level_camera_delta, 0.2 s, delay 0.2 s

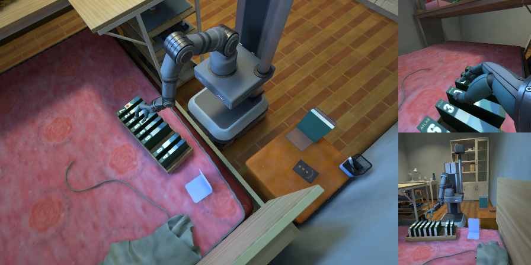R -394 920 488, -50 66 -56, -76 -3 65, 28, tips 13 19 104, 18 59 105, 3 59 105. Base. Camera 1135, -7 92 40, 100 8 0

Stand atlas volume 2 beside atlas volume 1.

R410516567502518504501t499500500m500500500
